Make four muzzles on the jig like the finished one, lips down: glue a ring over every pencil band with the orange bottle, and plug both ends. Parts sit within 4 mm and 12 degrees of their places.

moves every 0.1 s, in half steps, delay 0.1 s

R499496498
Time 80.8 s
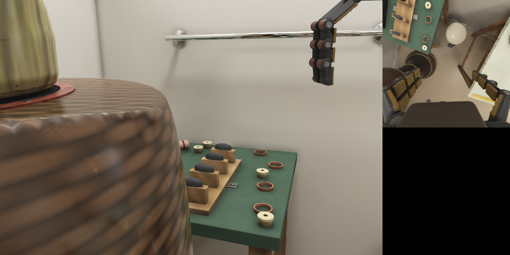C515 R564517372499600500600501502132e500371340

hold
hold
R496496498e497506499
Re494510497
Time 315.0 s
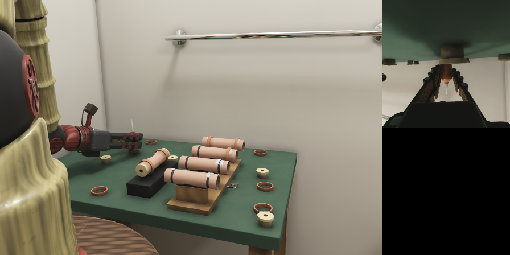C515 R453572490558527577420500560030e426457397

R531450466470522527500
R541454455461530537500
R545460450459534545500
R543466451458534548500
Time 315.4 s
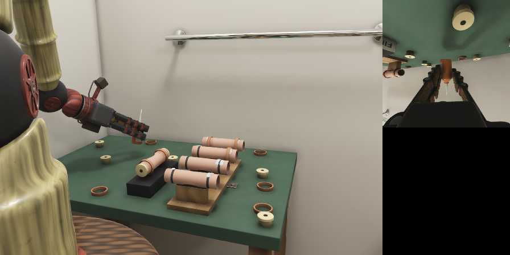C515 R460563483561554558431500573030e431440389

R544470453464532549500
R543474454467532547500
R544476453470532548500
R548476451472532551500
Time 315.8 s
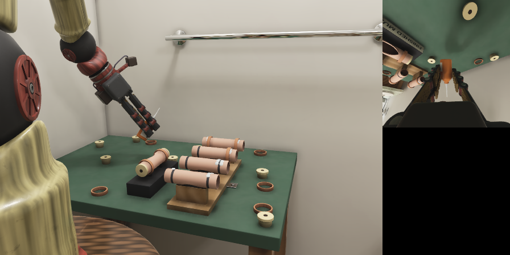C515 R468557474548583528450500586030e442424382

R551474449475532556500
R554476445477534560500
R555476444480536560500
R554478443484534563500
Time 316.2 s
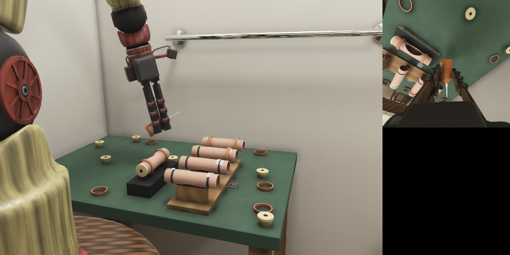C515 R477553465520598507468500595030e456418379

R554480443488534563500
R553482441492534562500
R551484440496532560500
R551484440500532560500
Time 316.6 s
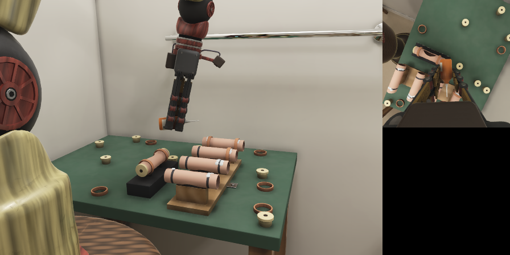C515 R489549452473596499495499600030e473418376

R548484439503532561500
R547484438505532560500
R545488439508532558500
R542494441511530554500
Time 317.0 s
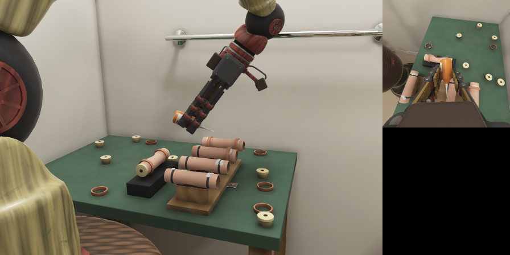C515 R499546441437577512518500598030e491422371

R536500447514526547500
R524510458512520537500
R513516471508514525500
R505518485504506514500
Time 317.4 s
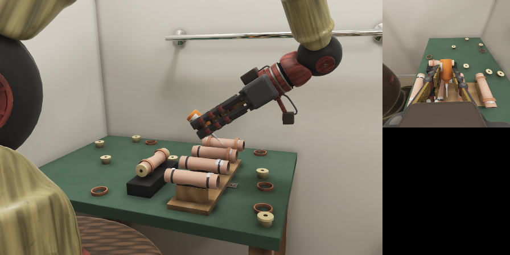C515 R506547432422555529534499594030e508430366

R500514493
R498506497500500500500
hold
hold
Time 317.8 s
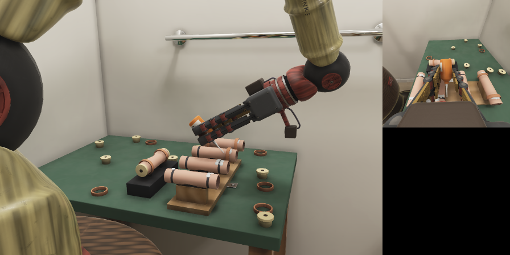C515 R507550430419550532537500593030e512434366

hold
hold
R497498499
R495498499
hold
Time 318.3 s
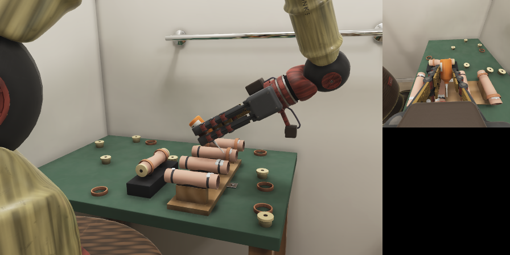C515 R507550430419550532537500593030e512434366

hold
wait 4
R496504493
R494510490
R492512486
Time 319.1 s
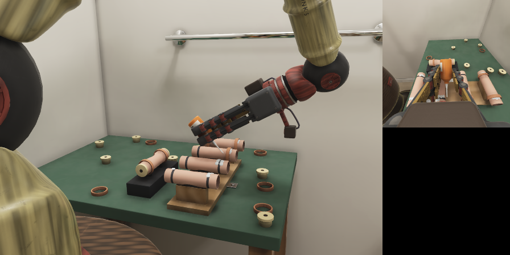C515 R506551430419550532537500593030e512434366

R494508485
R493500483
R493492483
R493490483
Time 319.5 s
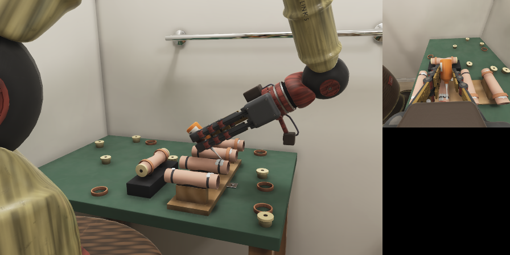C515 R505553427419550532537500593030e512434366

R493494483
R493500483
R492504482
R490500478
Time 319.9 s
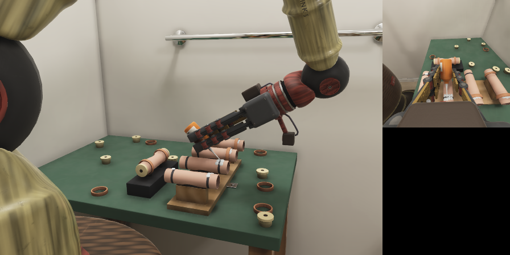C515 R504552425420550532537500593030e512433364

R489492474
R491478480
R494470490
R497476499
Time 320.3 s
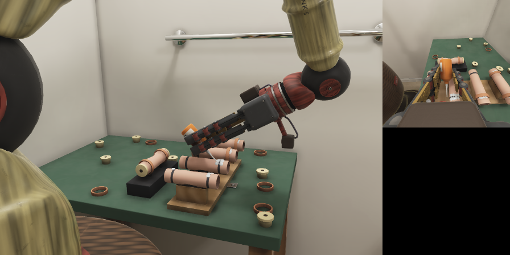C515 R502552420420550532537500593030e511431361

hold
R499498498
hold
hold
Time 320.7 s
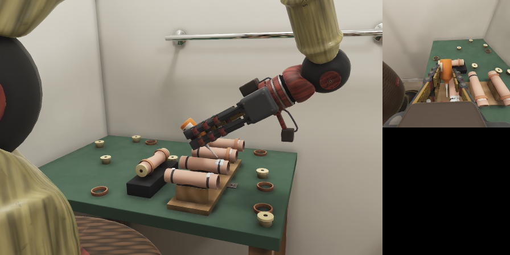C515 R502549420419550532537500593030e510429361

hold
R497488499
R495482503500498496500
R489478513496492486500
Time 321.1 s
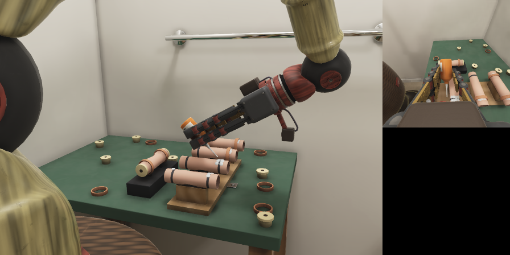C515 R502548420419550532537500593030e509429360

R481478527491486477500
R472484544490480467500
R466494552488476456500
R461500560489472449500
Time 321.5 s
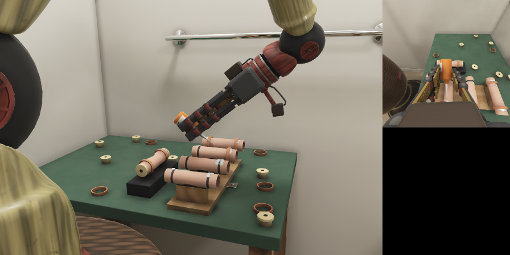C515 R498546427427566520526499597030e500423362

R459504561489470446500
R457506562494470446500
R457508562498470445500
R456508560500470444500
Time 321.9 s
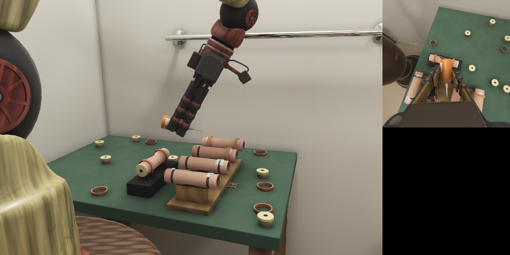C515 R491547438451587503507500600030e483418368

R455508559503470445500
R453510558506470443500
R453512558511470443500
R451514559514468441500
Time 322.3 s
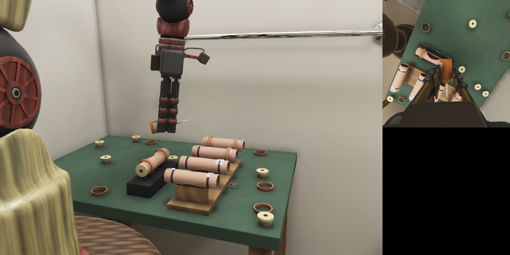C515 R481550453494600498483501598030e467416373

R451516559517468442500
R451520559521466441500
R454522557525466444500
R455522554529466446500
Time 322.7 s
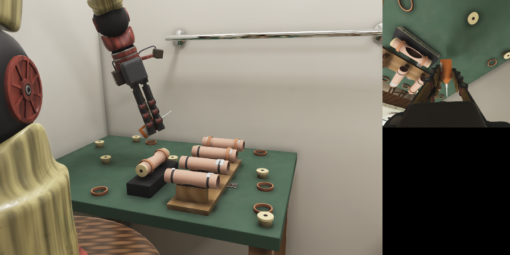C515 R471554465533593514460501592030e451418377

R459522552530468448500
R461524553532468449500
R463526556538466450500
R463528556542464450500
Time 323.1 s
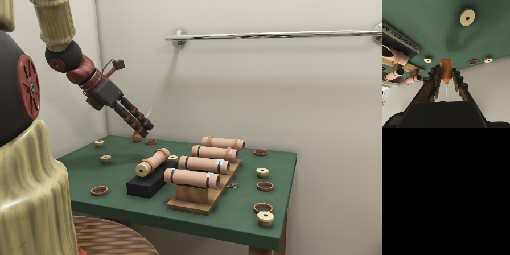C515 R462559477557570542440501580030e438427383

R465532555544464453500
R470538548542468461500
R480542537535476473500
R493540520524484481500
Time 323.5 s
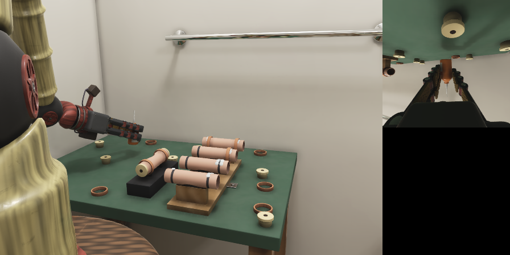C515 R454565488560540569424501565030e428446391

R501536506
R507526496505498497500
R507512496
R507506496
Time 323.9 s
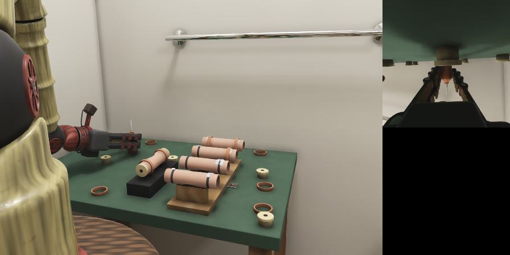C515 R452573491557527577420500560030e425458397

hold
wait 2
R503496498500500500522
hold
hold
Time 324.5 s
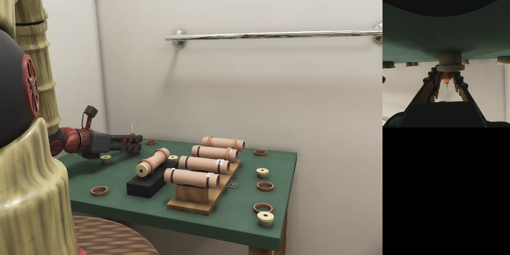C515 R453574491558527577420500560030e426459398

hold
hold
hold
hold
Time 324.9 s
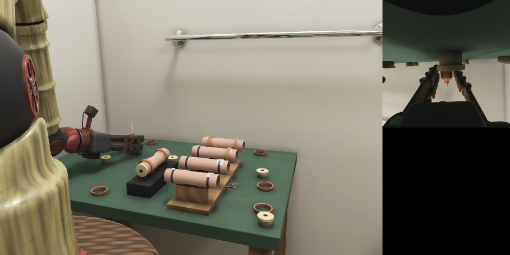C515 R453574491558527577420500560045e426459398

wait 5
R503498498
hold
hold
R503496498
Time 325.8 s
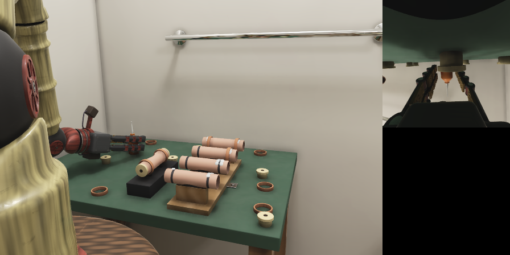C515 R453574491558527577420500560052e426459398

hold
R502496496
R497494490
R490490483
R479482473497504502500
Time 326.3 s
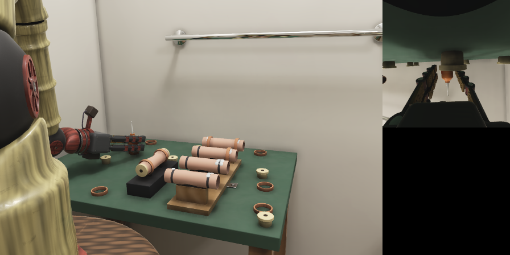C515 R453574490558527577420500560052e426459397

R476474468494510506500
R478460474488520512497
R485452483481530518500
R492444498474542527500
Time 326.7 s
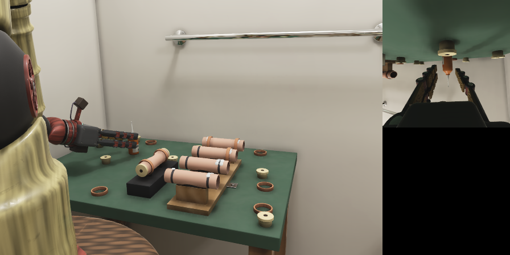C515 R448568484563534570426500567052e422452393

R500444507471548533500
R501442513472550539500
R504442514476550542500
R505440513481550543500
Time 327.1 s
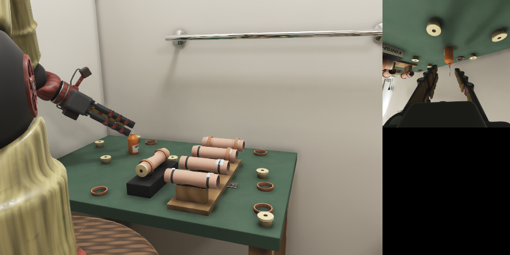C515 R448558486570560539451500587049e423440391

R509442511484550544500
R511442510488552547500
R513444514492552546500
R518452522497556546500
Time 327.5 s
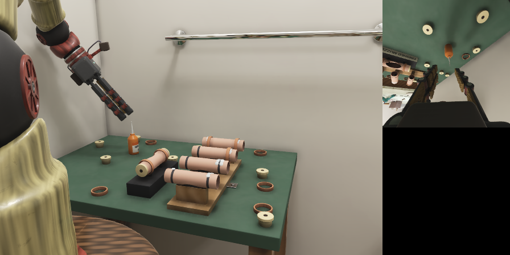C515 R449547488556583508485500599049e430435394

R525464531501560541500
R534478543505566536500
R539490551510570533500
R538502549513572530500
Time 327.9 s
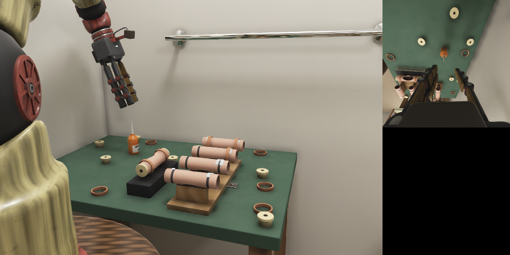C515 R453541496531595491529500596049e441439401

R534516543515574526500
R525536527518576522500
R519550517520576518500
R513562506521576516500
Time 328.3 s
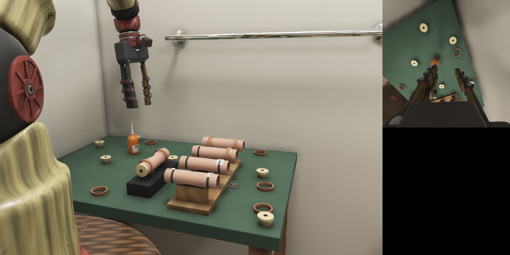C515 R459545504510599490569500573049e451447408

R509566504523576512500
R507572500524576509500
R505568501525572506500
R509560511521562504500
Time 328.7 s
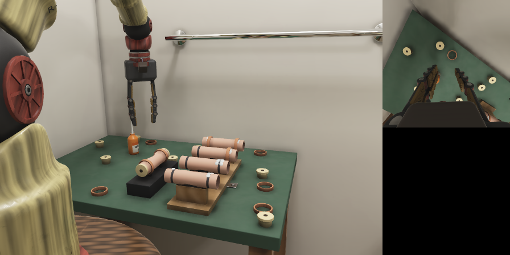C515 R461559506500600503596500527049e456447407

R512548525516548500500
R518534538511532498500
R517522541506516499500
R516510532
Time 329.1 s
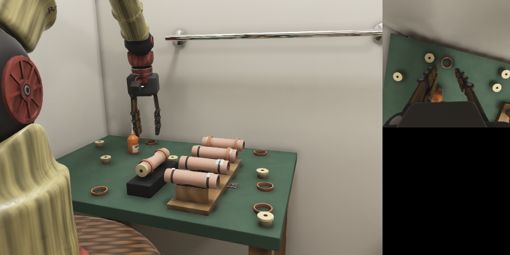C515 R463570512502599514599500489049e456450408

R512502521
R505496509
R501496502
hold
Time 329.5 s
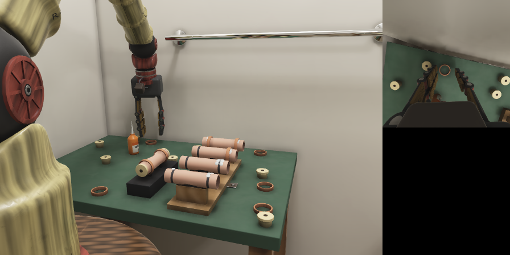C515 R465571516502599515599500489049e457455411

hold
hold
R497504499
R496512500
R495522499
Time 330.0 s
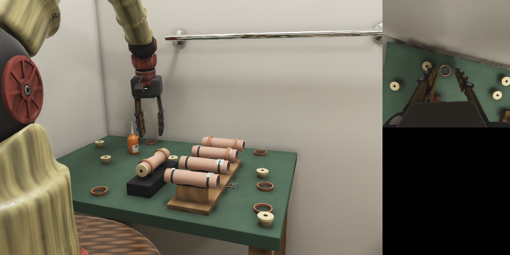C515 R465572516502599515599500489049e457455411

R497526499
R499522498
R499512498
R499502498
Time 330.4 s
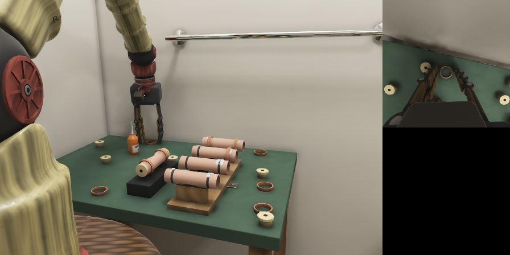C515 R464578516502599515599499489049e457459413

R501498497
hold
R502496499501502502481
hold
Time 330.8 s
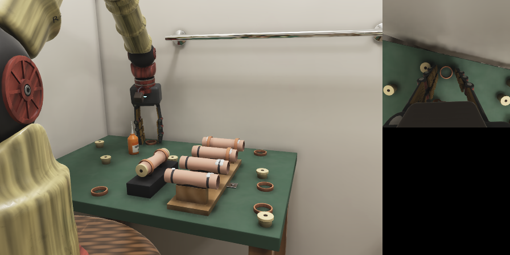C515 R464578516502599515599500489049e457459413

R501498497500500500500
hold
hold
hold
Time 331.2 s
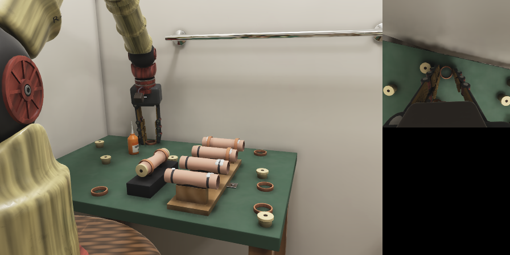C515 R464578516502599515599500489037e457459413

hold
hold
R501496497500500500490
hold
hold
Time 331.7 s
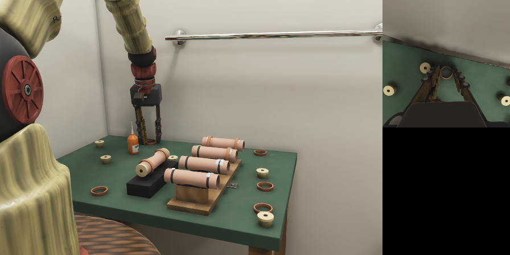C515 R464578516502599515599500489036e457459413

hold
hold
hold
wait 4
R501488497
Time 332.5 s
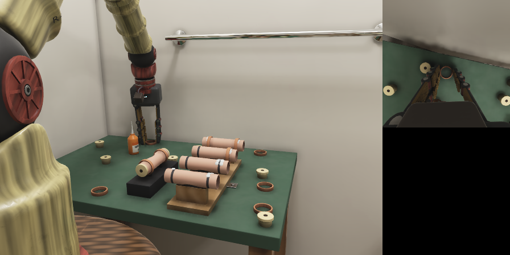C515 R464578516502599515599500489036e457459413

R501476495500502500500
R505452485500510500500
R512430472498518501500
R520408456494530501500
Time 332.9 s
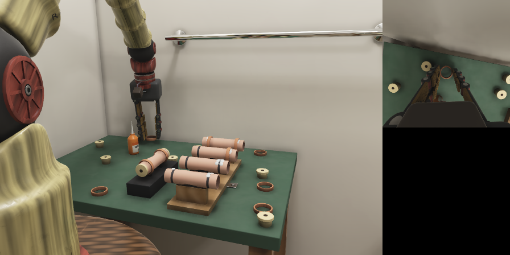C515 R465573515503599515599500484036e457456411

R527396440490540503500
R531402431487546505500
R536418423483546507500
R539446419478544510500
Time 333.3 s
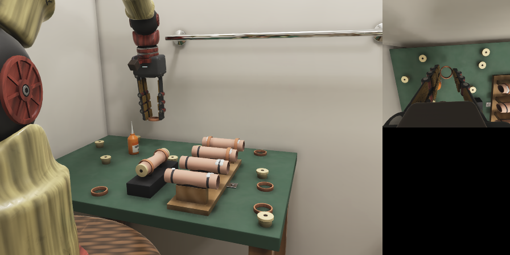C515 R470553503503600508591501458036e459442402

R542470417474540515500
R545488415472538519500
R546496413474536522500
R544500409475536524500
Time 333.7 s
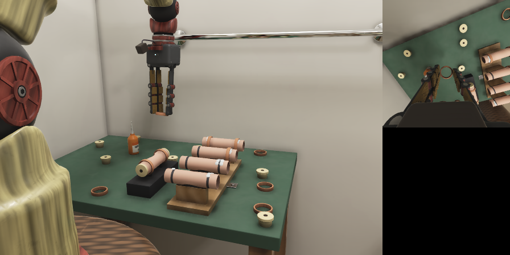C515 R479547486493599492575500434036e465436397

R546500408476536526500
R546500408477536528500
R546502408479536528500
R544502409482536529500
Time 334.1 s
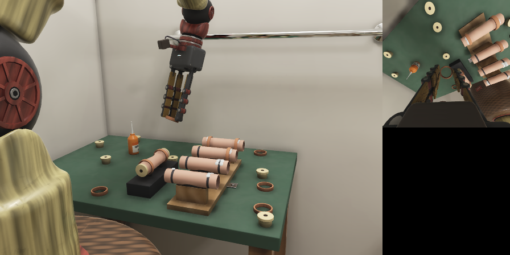C515 R488548469471594481556501417036e476435393

R544502409483536531500
R545502406486536531500
R544502405487534533500
R542500406490534531500
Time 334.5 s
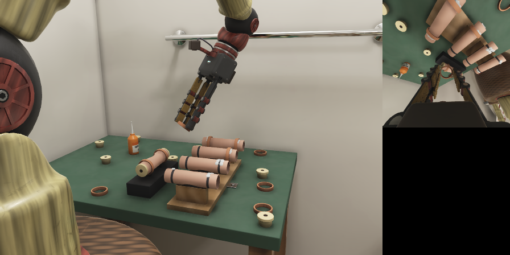C515 R498549450447583483533501405036e489435386

R542500406490534531500
R542502406493534532500
R542502406496534533500
R540504407499534533500
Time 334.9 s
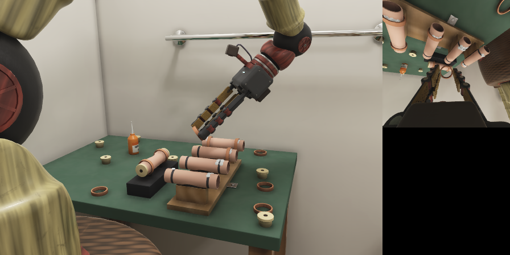C515 R506549433429570492511501401036e502435376

R539506408500534535500
R535514413503532537500
R531520419506530538500
R528528426507526540500
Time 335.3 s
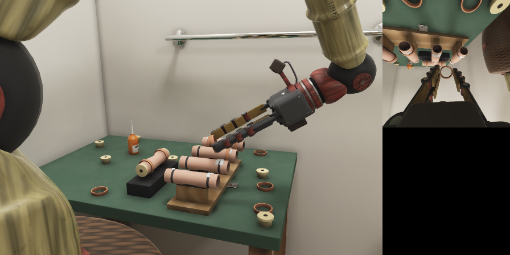C515 R514551415414550512486501401036e516440364

R525532432509524539500
R518540443509522534500
R510544457509518527500
R498544473506510518500
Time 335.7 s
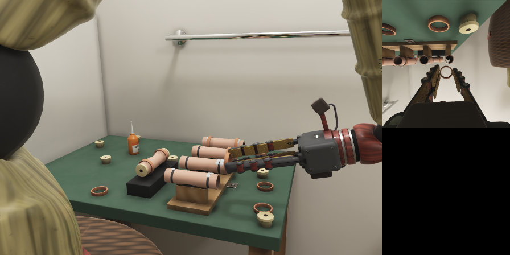C515 R520558401408524531468500405036e532454355

R493542488502504508500
R491532496
R493520500
R496508500
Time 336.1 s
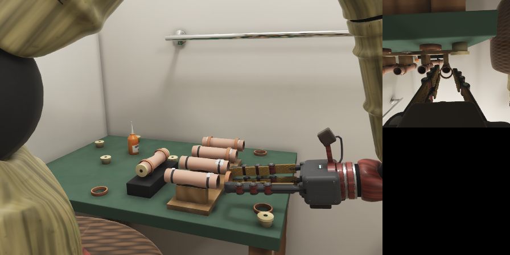C515 R520568398408515536463500407036e538464353

R497500499
hold
hold
hold
hold
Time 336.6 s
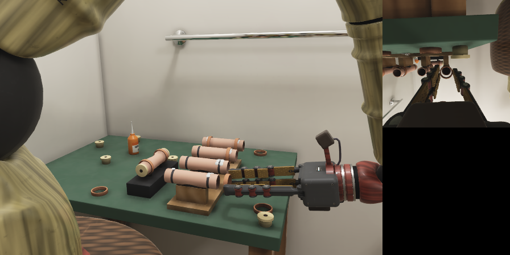C515 R520568398408516536463500407036e538465353

R496496498
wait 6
R496496500
R494496501501502497500
R489496502
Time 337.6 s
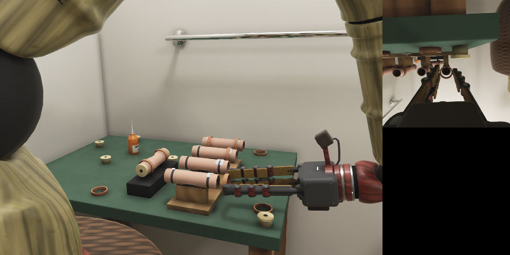C515 R519568398408516536463500407036e538465353

R485496502
R481498504
R482498506
R486496504
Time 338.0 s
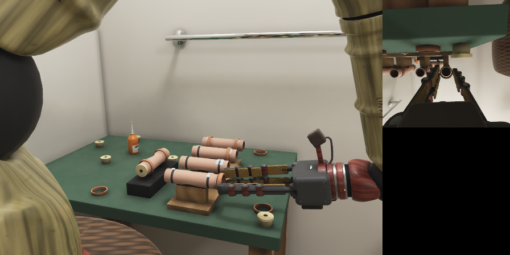C515 R516568399409517537463500407036e537463354

R489496502
hold
hold
hold
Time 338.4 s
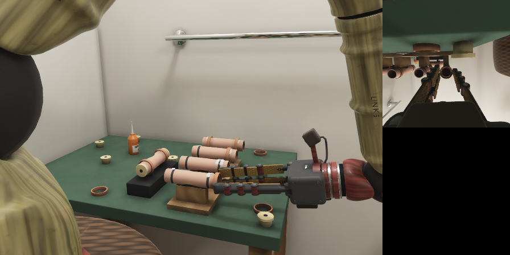C515 R515568400409517537463500407036e536463355

R491496501
R486496504
R482496506
R482498506
R488498503
